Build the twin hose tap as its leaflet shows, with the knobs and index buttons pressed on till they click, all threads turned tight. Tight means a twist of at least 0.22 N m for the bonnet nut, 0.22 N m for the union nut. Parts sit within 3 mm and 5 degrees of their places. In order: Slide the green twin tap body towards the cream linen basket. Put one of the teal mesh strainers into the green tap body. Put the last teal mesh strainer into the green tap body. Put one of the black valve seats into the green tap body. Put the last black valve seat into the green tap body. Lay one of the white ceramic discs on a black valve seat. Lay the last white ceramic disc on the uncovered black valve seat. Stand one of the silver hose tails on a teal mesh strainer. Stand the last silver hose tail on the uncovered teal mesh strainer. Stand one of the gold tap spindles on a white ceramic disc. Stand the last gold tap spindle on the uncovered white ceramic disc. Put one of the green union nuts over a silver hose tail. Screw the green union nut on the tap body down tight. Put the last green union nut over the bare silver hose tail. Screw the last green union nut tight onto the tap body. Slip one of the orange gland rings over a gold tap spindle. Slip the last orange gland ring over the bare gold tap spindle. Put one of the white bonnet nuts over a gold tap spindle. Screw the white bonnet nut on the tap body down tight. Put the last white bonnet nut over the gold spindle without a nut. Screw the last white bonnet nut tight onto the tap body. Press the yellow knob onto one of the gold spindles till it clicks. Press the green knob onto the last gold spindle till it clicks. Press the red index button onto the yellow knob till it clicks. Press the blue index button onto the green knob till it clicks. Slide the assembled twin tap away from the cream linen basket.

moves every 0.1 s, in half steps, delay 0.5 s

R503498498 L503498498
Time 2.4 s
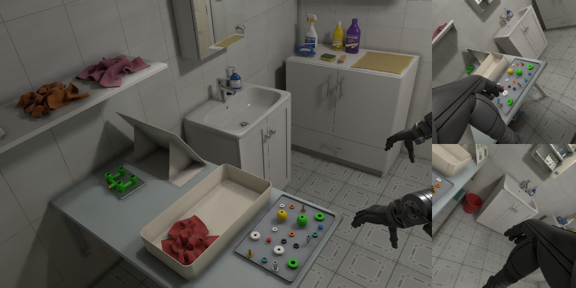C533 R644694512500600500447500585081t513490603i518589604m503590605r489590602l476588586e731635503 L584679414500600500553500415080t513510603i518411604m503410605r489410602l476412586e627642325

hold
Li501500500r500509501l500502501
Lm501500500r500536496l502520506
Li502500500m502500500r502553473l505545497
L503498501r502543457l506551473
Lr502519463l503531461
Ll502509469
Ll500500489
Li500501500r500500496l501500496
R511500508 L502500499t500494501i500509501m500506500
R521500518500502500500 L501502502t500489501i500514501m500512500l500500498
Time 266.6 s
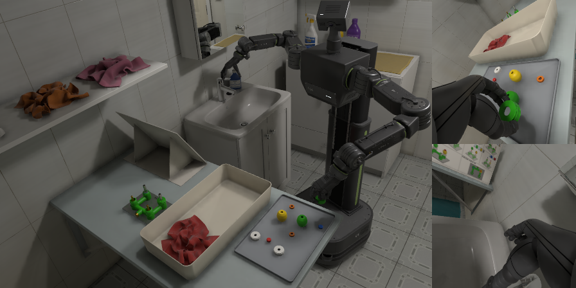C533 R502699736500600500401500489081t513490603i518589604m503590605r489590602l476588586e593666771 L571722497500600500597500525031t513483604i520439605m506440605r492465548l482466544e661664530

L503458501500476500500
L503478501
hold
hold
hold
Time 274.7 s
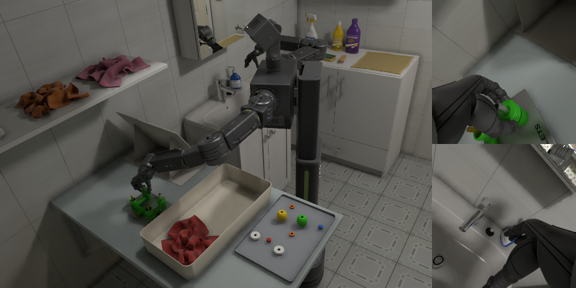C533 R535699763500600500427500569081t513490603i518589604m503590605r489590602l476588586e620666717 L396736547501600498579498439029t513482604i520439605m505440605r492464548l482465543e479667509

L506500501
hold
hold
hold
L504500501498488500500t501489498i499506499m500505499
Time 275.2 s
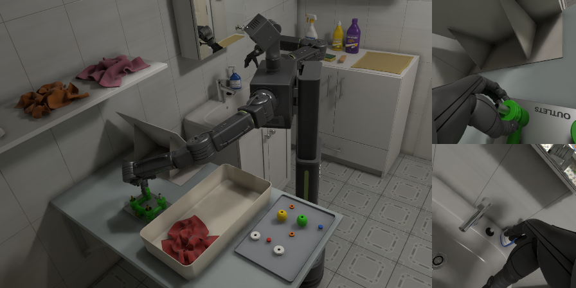C533 R535699764500600500427500569081t513490603i518589604m503590605r489590602l476588586e620666717 L396736547500600500510500400029t513482605i520439605m505441605r492464548l482465543e467673522

L504500501498472500500t500499500i500501500m500501500
L504500501498440502500t500501500i500499500m500499500e544478444
L504500499498408502500t501501500i500498500m500498500
L504500499500386502500t501501500i500497500m500498500
L504498499502376502500t501502500i500497500m500498500
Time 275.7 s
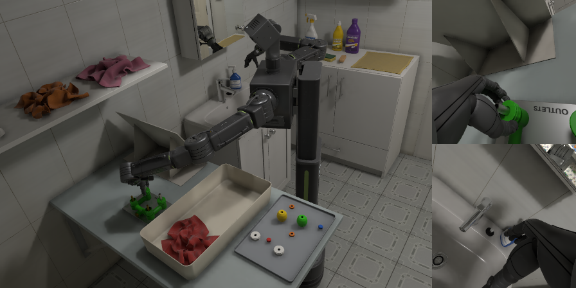C533 R535699763500600500427500569081t513490603i518589604m503590605r489590602l476588586e620666717 L396736547500600501505501400030t512483605i520440605m505441605r492464548l482465543e465674525

L504496501504380503500t500503500i500496500m500497500
L503496505504388503500m500497500
L501496506503390505500
L499496504501388504500i500501500m500499500r500500501l500500501
L498494502501382506500i500501500r500501504l501502502
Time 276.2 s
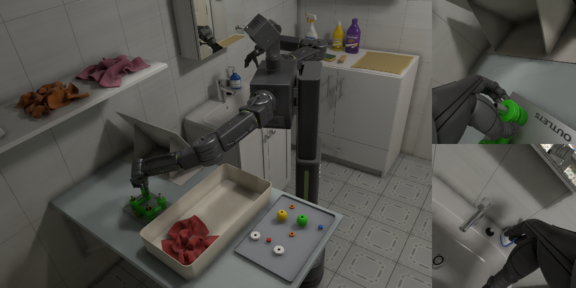C533 R535699763500600500427500569081t513490603i518589604m503590605r489590602l476588586e620666717 L396737546501600497556497417035t512485605i520436605m505437605r492464548l482465543e474670514

L496494499499376506500r500501503l500501504
L498494500499396506500r500502503l500501503
L498496500499434506500r500502503
Ll500500501
Lr500500502l500500501
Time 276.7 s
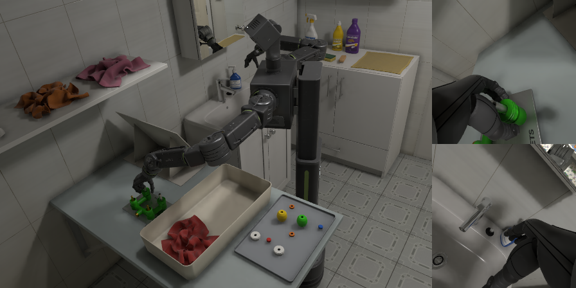C533 R535699763500600500427500569081t513490603i518589604m503590605r489590602l476588586e620666717 L397737547503600499599497486041t512488605i520434605m505434605r492464548l482465543e480667509

Ll500500501
Lr500500501l500500501
Lt501497500i500503500m500503500r500499502l501500503
L502498500500502498500t501495500i500505500m500505500
L502498498500506498500i500505500
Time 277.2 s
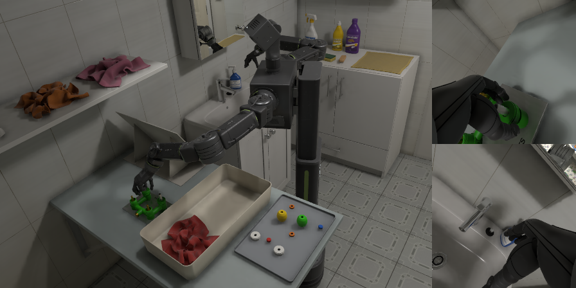C533 R535699764500600500427500569081t513490603i518589604m503590605r489590602l476588586e620666717 L396736547499600500592501540041t512488605i520434605m505434605r492467553l482467547e475667513

L502498498500508498500t500495500i500505500m501505500
L502500498500510500500t500501500i500505500m501505500
L502500498500514500500t500496499i499502499m500501499
L502500498500524500500t500488498i499505499m500504499r500500498l500500498
L504500501500556498500t501480495i499508498m499507497
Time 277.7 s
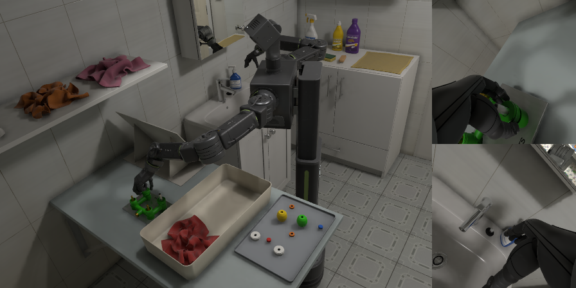C533 R535699763500600500427500569081t513490603i518589604m503590605r489590602l476588586e620666717 L396736547500600500592500540035t513485605i520438605m505437605r492466556l482467550e475667513

L504500501502588498500t501479495i499509498m500508497r500500497
L504500501502608498500i499511498m500510497l501500498e525494479
L502498498502612500500r500500498
L502498498502608502500r500500498l500500498
L500498498502606502500i498512497r500500498l500500498
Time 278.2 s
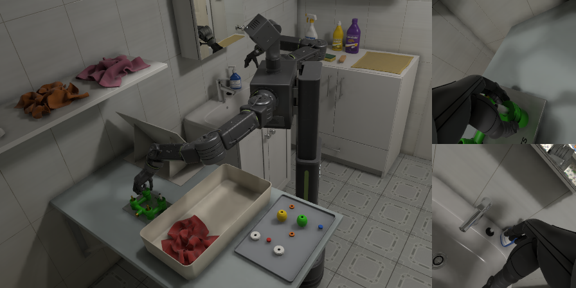C533 R535699763500600500427500569081t513490603i518589604m503590605r489590602l476588586e620666717 L396736547501600499596500528031t513483605i520439605m505439605r492466555l482467549e476667512

L502498498504608503500
L502498500504616501500r500500498l500500498
L502498500504624501500
L502498502504630501500
L504498503506618499500t499482495r500499498l500499499
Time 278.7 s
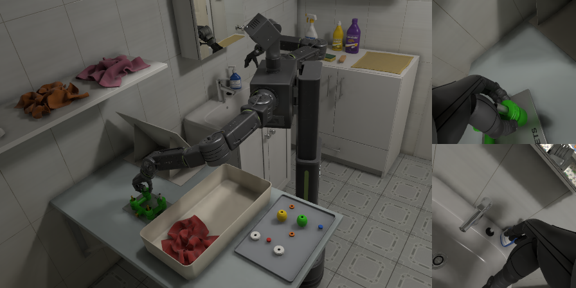C533 R535699763500600500427500569081t513490603i518589604m503590605r489590602l476588586e620665717 L397737547502600499589497455030t513481604i521439605m505439605r492466551l482467546e480667509

L505498503504580499500
L505498503502542498500
hold
Lt500480495i499510498m500509497r499499499l500499499
hold
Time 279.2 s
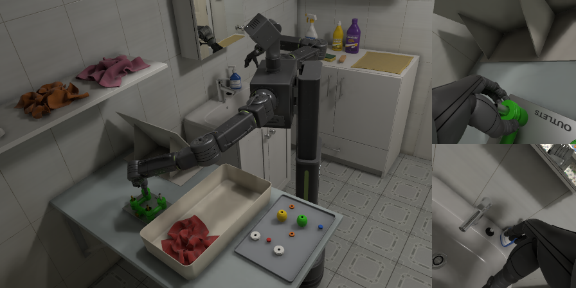C533 R535699763500600500427500569081t513490603i518589604m503590605r489590602l476588586e620665717 L396737547500600498524498403030t514482604i520439605m505440605r492466549l482467544e472672517

Lt501482495i499509498m500508497
L502496500500492500500t500492498i499504499m500504499e504490493
L502494500500480500500t500501500i500499500m500499500r501501501l500501501
L500494500500450502500
L500496500500416502500t500501500i500498500m500498500
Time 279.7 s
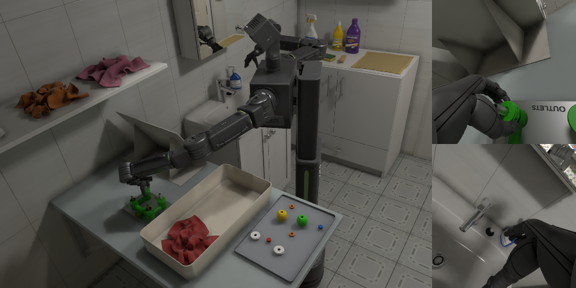C533 R535699763500600500427500569081t513490603i518589604m503590605r489590602l476588586e620665717 L397737547500600500498500400030t512483604i520440605m505440605r492465547l482465543e464675526

L502496498500390502500t501501500i500498500m500498500
L504498499502378502500t501503500i500496500m500496500e570468426
L502496500502380502500
L502496502504386503500t500502500
L501496504504392503500r500500502l500500501
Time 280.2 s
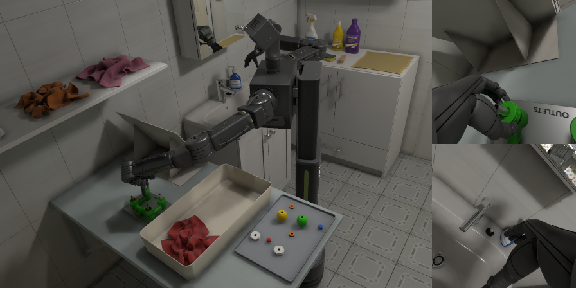C533 R535699763500600500427500569081t513490603i518589604m503590605r489590602l476588586e620666717 L396736547500600499515499401034t512485605i520439605m505439605r492465548l481466544e466673523

L503496505503394505500i500499500l500500503
L502496502501390504500r499501505l500501502
L498496502501384504500t500499500m501499500l501502503
L496496499499384504500r499500503l501501503
L496496499499414504500r500500502l501501502
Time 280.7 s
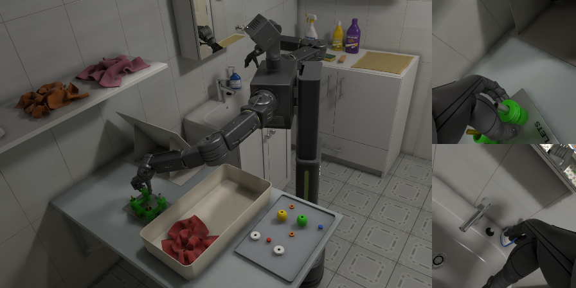C533 R535699763500600500427500569081t513490603i518589604m503590605r489590602l476588586e620666717 L396737546502600498584497446040t513488604i520435605m505435605r492465548l482466544e479667510

Lr500500502l500500502
hold
hold
hold
hold
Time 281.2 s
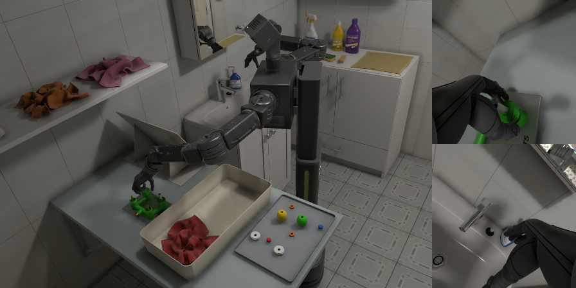C533 R535699763500600500427500569081t513490603i518589604m503590605r489590602l476588586e620666717 L397736547501600501598499522041t513488604i520434605m506434605r491466554l482467548e478666510

L503500496498504502500t500495500i500505500m500505500
L503500496498506502500
L503500496498508500500t500495500i500505500m500505500
L503500496500510500500t500501500i500505500m500505500
L502500498500514500500t499499500i499501500m500501500
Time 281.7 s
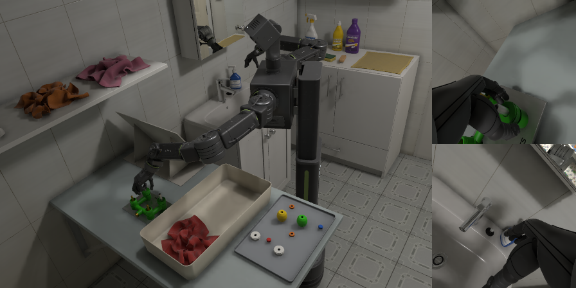C533 R535699763500600500427500569081t513490603i518589604m503590605r489590602l476588586e620666717 L396736547500600500594500534041t513487604i520434605m506434605r491466555l482468550e476666512

L502500498500522500500t500491498i499504499m499503499r500500499
L502500498500552500500t500483496i499506498m499505498r500500497l501499498
L504500499500584498500t501482496i499508498m500507498
L504500499500606498500t500487498i499507499m500505499
L502500498502610500500t500486497i499509498m500507498r500500498l500500498
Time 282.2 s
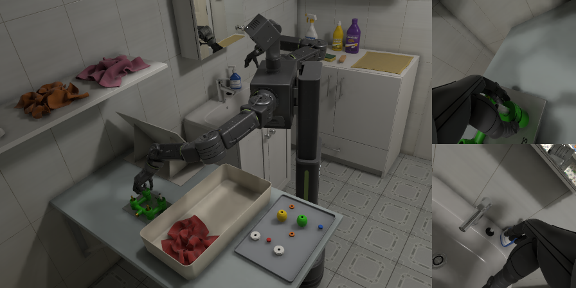C533 R535699764500600500427500569081t513490603i518589604m503590605r489590602l476588586e620666717 L396736547500600499596500530033t513485605i521439606m506439605r491466555l482468550e477666512

L500500498502608502500t501485496i499511498m500509497r500500498
L500498498502606502500t501484496i499512498m500510497r500500498l500500498
L502498500502610502500r500500498l500499498
L502498500502616500500t500483496r500500498
L502498500504622501500r500499498l500499498
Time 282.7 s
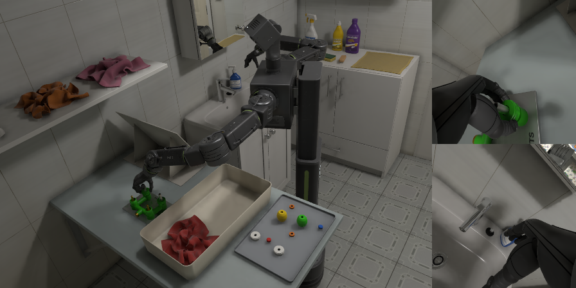C533 R535699763500600500427500569081t513490603i518589604m503590605r489590602l476588586e620666717 L397737547502600499598498481030t513481604i520438605m505439605r491466552l482467547e480667509

L504498501504624499500e420526584
L504498501504606499500
L504498503502568498500i499512497r500499499l500499499
L504498501500532500500
hold
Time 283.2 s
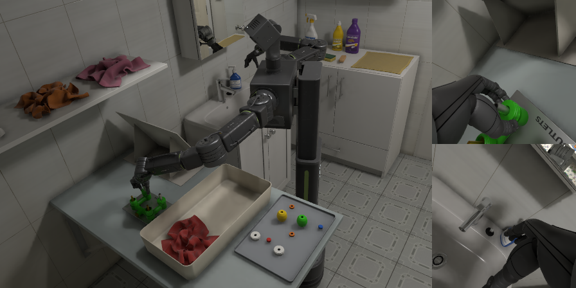C533 R535699764500600500427500569081t513490603i518589604m503590605r489590602l476588586e620666717 L396737546500600498555498416030t514481604i520438606m505439605r492466549l482466544e477670512

Lt500488497i500507498m500505498r500499499
Lt500486496i500508498m500506498
Lt501488498i499507499m500506499
L504498501500490498500t500495500i499503500m500502500
L504498501500476498500t501500500i499500500m500500501r500501501
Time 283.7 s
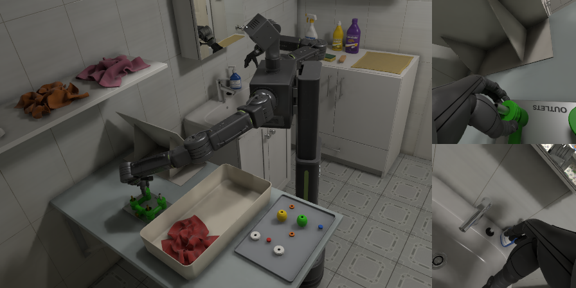C533 R535699763500600500427500569081t513490603i518589604m503590605r489590602l476588586e620666717 L396737547500600500501500400030t513482604i520439605m505440605r492465548l481465543e465674525

L502498500500444500500t500501500i500499500m500499500
L502498500500412500500t501501500i500498500m500498500
L502498500500386502500t501502500i500497500m500498499
L502498498502376502500t501503500i500496500m500496499
L502496500502378502500i500496500e551468451
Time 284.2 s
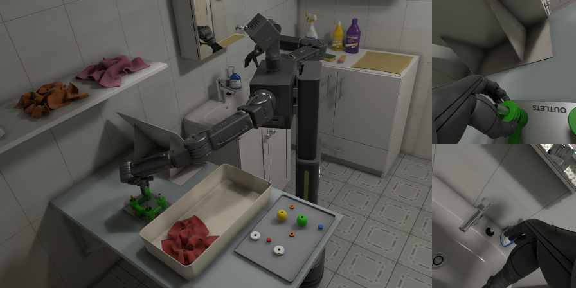C533 R535699763500600500427500569081t513490603i518589604m503590605r489590602l476588586e620666717 L397736547500600499503499400032t511483605i520439605m505439605r492464547l481465543e465674525

L501496504503386505500i500498500
L501496506503392505500t500502500m500501500
L501496506503394505500t500501500i500501500m500501501r500500503l500501501
L500496502501390504500r500501503l500501503
L498496500499384504500l501502505
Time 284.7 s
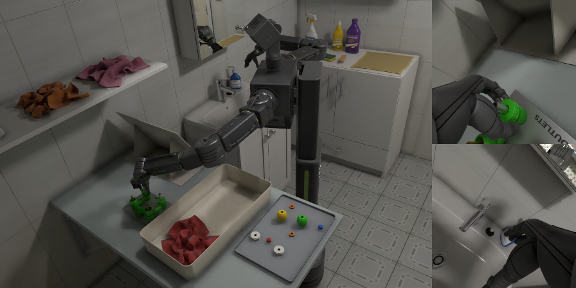C533 R535699763500600500427500569081t513490603i518589604m503590605r489590602l476588586e620666717 L397737546502600497566497425039t512486605i520434605m505435605r492465548l481465543e476670512

L498494500499390506500m501500500r500502503l500501503
L498496500499422506500l501502503
Lr500501502l501501502
Lm500499500r500500502
L502498498l500500501
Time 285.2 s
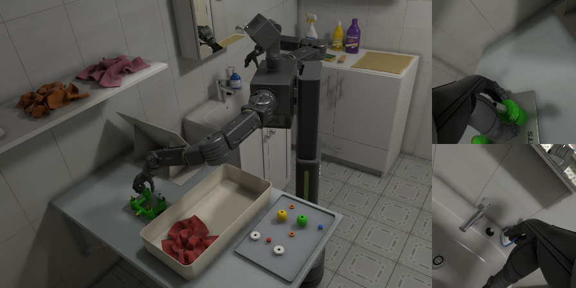C533 R535699763500600500427500569081t513490603i518589604m503590605r489590602l476588586e620666717 L397737547502600500600498495041t512488605i520434605m505434606r492466550l481466545e480666509

Ll500500501
Lt500499500i500501500m500502500r500499501
L502500498500502498500t500495500i500505500m500505500r500499501
L502500498500506498500m500506500
L502500498500508498500t500495500i500505500m500506500
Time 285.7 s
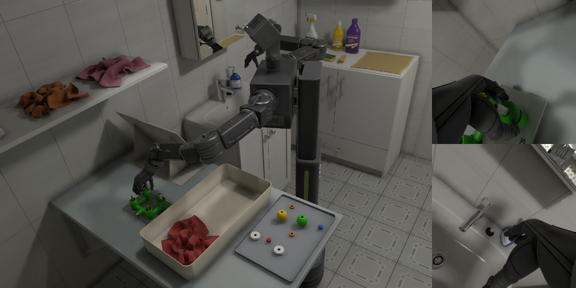C533 R535699763500600500427500569081t513490603i518589604m503590605r489590602l476588586e620666717 L396736547500600500593500537041t512488605i520434605m506434606r492467554l483468549e476667512

L500498498500510500500t500495500i500505500m500501500
L502498498500512500500t500498500i500501500m500502500
L502498498500516500500t501491498i500504499m500505498r500500499
L502500500500542500500t501485496i499506498m500508497r500500497l500500498
L502500500502576500500i499507498l501500498
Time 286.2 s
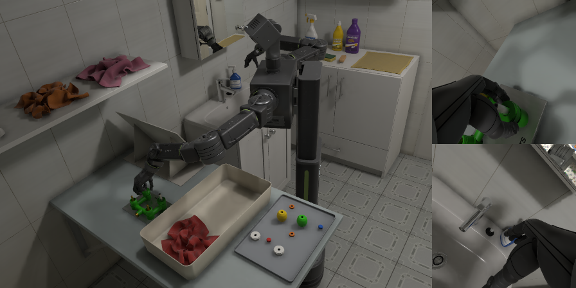C533 R535699763500600500427500569081t513490603i518589604m503590605r489590602l476588586e620666717 L396736547501600500594499535034t512484605i520438605m506438606r492466555l482468550e476667512

L504500501502602500500t499485497i499508499m500508498
L504498499502610500500r500500498l501499498
L502498498502608500500t500484496i499509498m499510497r500500498l500500498
L502498498502606502500t501482495i499511497m499512496r500500498l500500498
L502498498504608503500t501481495r500500498l500500498
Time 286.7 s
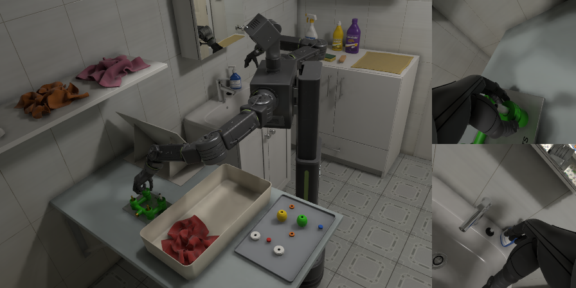C533 R535699763500600500427500569081t513490603i518589604m503590605r489590602l476588586e620666717 L396737547501600500598499519031t514483604i520440605m506440605r492466553l482468549e477667511

L502498498504614503500r500500498
L502498500504620501500r499499498l500499498
L502498500504624501500e426528575
L504498501504616499500
L504496503504580501500
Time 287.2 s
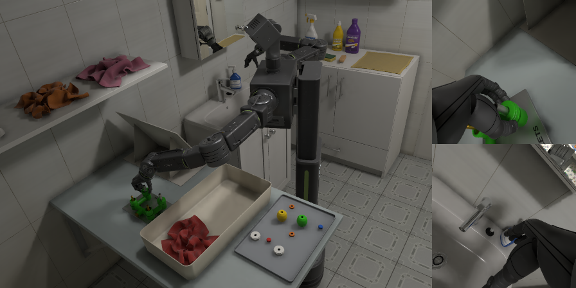C533 R535699764500600500427500569081t513490603i518589604m503590605r489590602l476588586e620666717 L397737547502600499583498445030t513482604i520440605m505439605r492466550l483467546e480668509

L504498503502542500500t499481495r500499499l500499499
L504498501
hold
L504498501500502498500t498487497i499508499m501508498r500499499l500499500
hold
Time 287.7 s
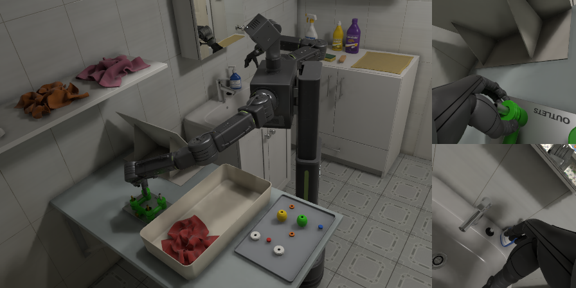C533 R535699764500600500427500569081t513490603i518589604m503590605r489590602l476588586e620666717 L396737547500600499514499401030t514482604i520439605m505439605r491466548l482466544e469673520

L502498500
Lt500486497i500507499
hold
Lt501486497i499506498m499507498
L502498500500492502500t500493499i499503499m500504499
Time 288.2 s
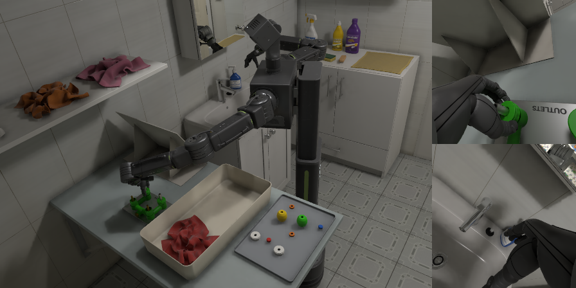C533 R535699763500600500427500569081t513490603i518589604m503590605r489590602l476588586e620666717 L397737547500600500503500400030t512483604i520440605m505440605r492464547l482465543e465675525

L502498500500482502500t500501500i499500500m501500500
L500496500500456502500i500499500m500499500
L500498498500424502500t500501500i500498500m500498500
L500498498500398502500t501501500i500497500m500498500e564470427
L502498498500386502500t501503500i500497500m500497500
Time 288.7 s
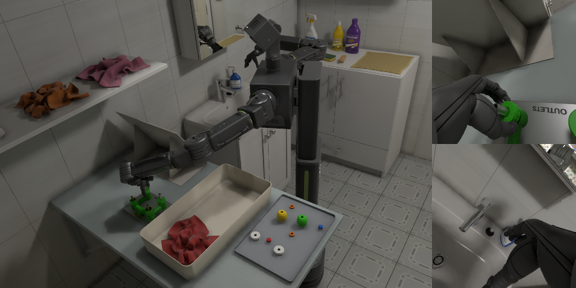C533 R535699763500600500427500569081t513490603i518589604m503590605r489590602l476588586e620666717 L397737547501600500503500400030t511483604i520441605m506440605r492464547l482465543e465675525

L504496499502384502500i500495500m500496500r500500501l500500502
L504498501504386503500i500497500m499497500r500502505l500502504
L501496504504390503500t501500500r500501504l501503504
L501496506504392503500r500502504l501502504
L499496504501392504500r500502503l500500502
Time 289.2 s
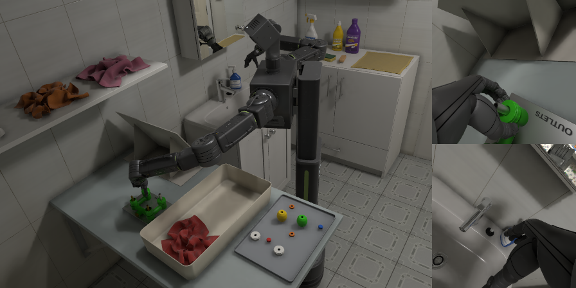C533 R535699763500600500427500569081t513490603i518589604m503590605r489590602l476588586e620666717 L396737547501600498547498412036t511486604i520437606m506437606r492464547l482465543e473672516

L498496502501388504500r500501503l500500502
L498496500499394506500e469494522
L498496498499426506500
L498496498r500499501l500500501
hold
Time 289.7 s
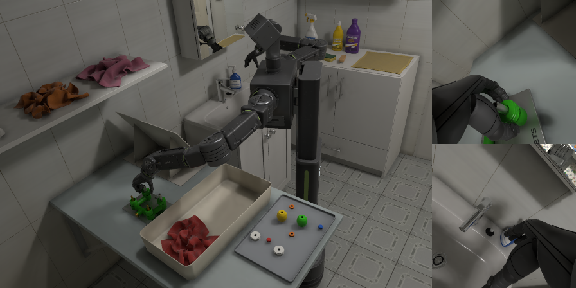C533 R535699763500600500427500569081t513490603i518589604m503590605r489590602l476588586e620666717 L397737547502600499596498473041t512487604i520434606m505434606r492466552l482467548e481667509

hold
Lr500500501
Lt500499500i500501500m500502500
L502498500500502498500t500495500i500505500m500506500
L502500498500506498500
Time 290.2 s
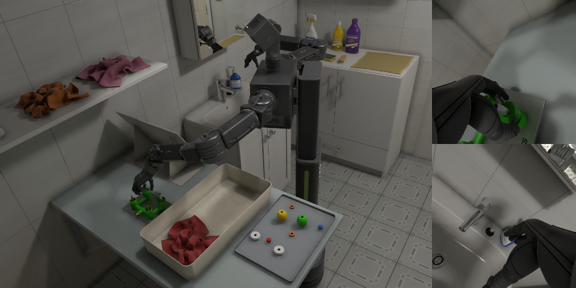C533 R535699764500600500427500569081t513490603i518589604m503590605r489590602l476588586e620666717 L396736547499600500596501528041t513487604i520434606m505434606r492466555l482467550e477666511

L502500498500508498500t500495500i500506500m500506500
L502500498500510498500t500501500i500506500m500506500
L502500498500512500500i500506500m500501499
L502500498500516500500t500494499i500503499m500504498r500500499
L504500499500542500500t501484497i499505498m500506497r500500498l501500498
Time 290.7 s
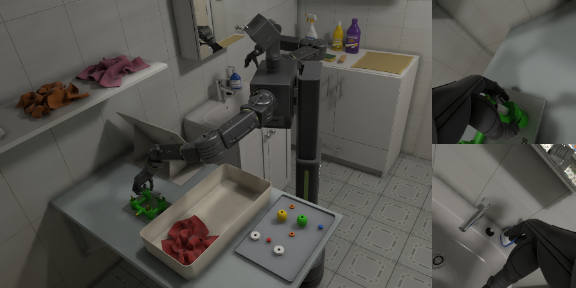C533 R535699763500600500427500569081t513490603i518589604m503590605r489590602l476588586e620666717 L396736547500600500596500528036t513485604i520436606m505437606r492466556l482467550e477666512

L506500501502578498500t501478495i499508498m500509497r500500497
L504500499502602498500i499509498m500510497
L502498498502610500500t500482496i499511498r500500498l501500498
L502498498502608502500m500512496r500500498
L500498498502612502500i498511497r500500498l500500498
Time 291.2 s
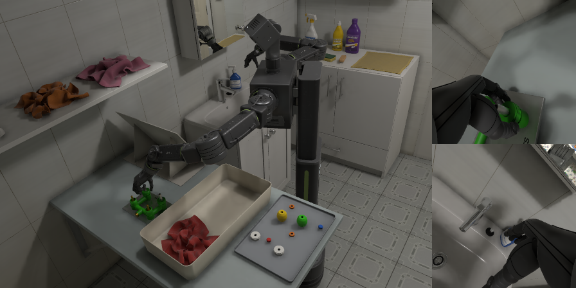C533 R535699763500600500427500569081t513490603i518589604m503590605r489590602l476588586e620666717 L396737547501600500598499519032t513485604i520441606m505440605r492466555l482467550e477666511

L500498498502618502500
L502498498504626501500m499511497r500500498l500500498
L502498500506634501500
L504498501508620502500
L504498503506578501500r500499498l500499499
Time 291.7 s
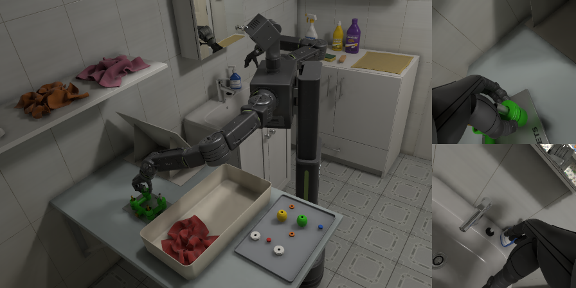C533 R535699763500600500427500569081t513490603i518589604m503590605r489590602l476588586e620666717 L396737547502600499587497450030t513482604i521440606m506439605r492466552l483467547e480667509

L504498503504538501500
hold
hold
hold
L502498500498488500500t499485496i500508498m500508497r500499499l500499499
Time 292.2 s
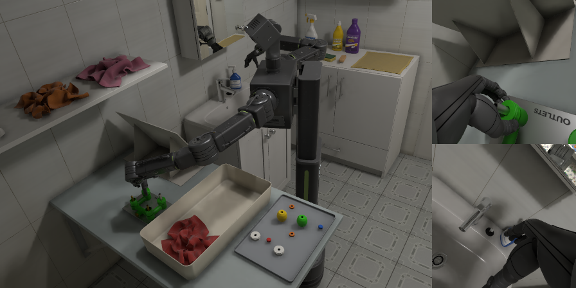C533 R535699764500600500427500569081t513490603i518589604m503590605r489590602l476588586e620666717 L396737547500600500517499401030t514482605i520439605m505440605r492467549l482467545e470673519

L502496500498472500500t500494499i500503499m500503499
L502496498498436500500t501500500i500499500m500499500r500501500l500500501
L500498498498400500500t501501500i499498500m500499500r500501501l500501501
L502498498500382500500t501501500i499498500m500498500e565468432
L502498498502378502500t500502500i500498500m500498500
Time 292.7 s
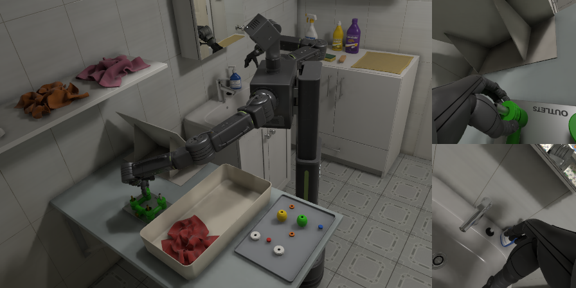C533 R535699763500600500427500569081t513490603i518589604m503590605r489590602l476588586e620666717 L396737547500600500507500400030t513483605i519440605m505440605r492466548l482466544e466675523

L504498501501382504500t500504500i500497500m500496500
L504498503501388504500i500497500
L501496504501390504500i499498500
L499496504501382504500i500499500r500500502l500500501
L498494502501378506500l501501502
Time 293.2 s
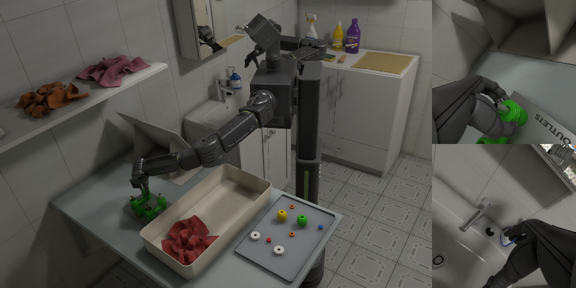C533 R535699763500600500427500569081t513490603i518589604m503590605r489590602l476588586e620666717 L396737546502600497561497421035t513485605i519437605m505437605r492466548l482466544e475671513

L496494499499408506500r500499504l501501504
L496494497499448506500t499499500r500500503
Ll500500503
Lr499500502
L502500498
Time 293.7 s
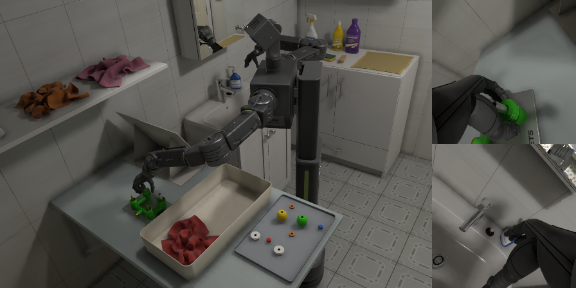C533 R535699763500600500427500569081t513490603i518589604m503590605r489590602l476588586e620666717 L397737547503600499600497492042t513488605i519434605m505434605r492466549l482466545e480667509

Lr500500502l500500501
hold
hold
L502500498500502500500t500497500i500502500m500503500r500500501
L502500498500506500500t500495500i500505500m500505500
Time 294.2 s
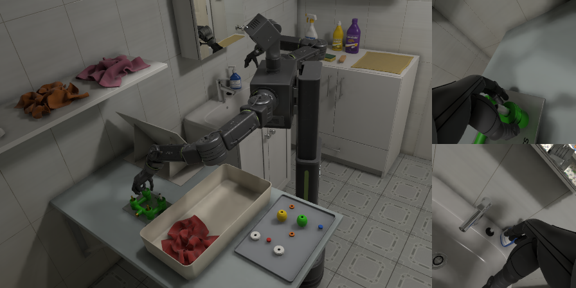C533 R535699763500600500427500569081t513490603i518589604m503590605r489590602l476588586e620666717 L396736547500600500597500523041t512487605i520434605m505434605r492466553l482467549e478667511

L502500498500508500500t500495500m500505500
L502500498500510500500t500499500i500505500m500505500
L502500498500514500500t500501500i500504500m500505500
L502500498500522500500t500499500i500499500m500501500
L504500501502552498500t500491499i500502500m500503499r500500499e513494488
L506500501502584498500t501483497i499506499m500506498r500500497l500500498
L504498501502604500500t501485497l501500498
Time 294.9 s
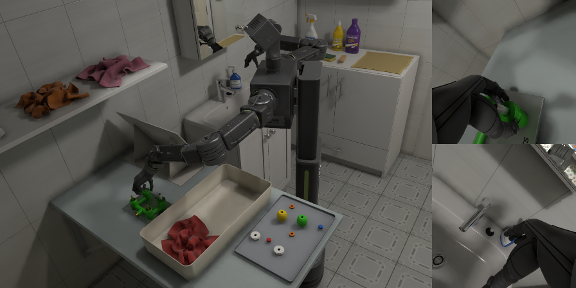C533 R535699763500600500427500569081t513490603i518589604m503590605r489590602l476588586e620666717 L396737547500600500598500521034t513484605i520438605m505438605r492466556l482467550e478668511

L502498498502608502500t501486497i499508498m500509497
L500498498502608502500t501484496i499510498m501511496r500500498l501499498
L500498500502614502500i499511497m501512496r500500498
L502498500502626500500t500483495r500500498l500500498
L502498502504636501500i499510498m500511497r500500498l500500498
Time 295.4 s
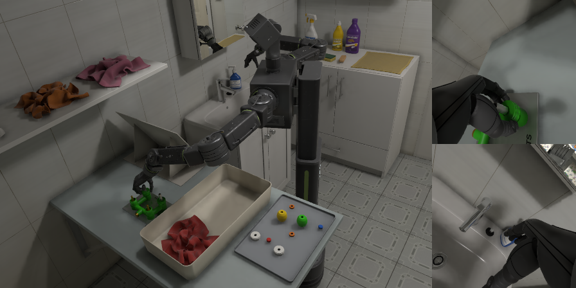C533 R535699763500600500427500569081t513490603i518589604m503590605r489590602l476588586e620665717 L397737547502600500600498494031t513482605i520438605m505439606r492466554l482467549e480667509

L504498503506638499500
L504496503506606499500r500500498l500500498
L505496503504562499500
hold
L506496501500508500500m500510497r500499499l500499499
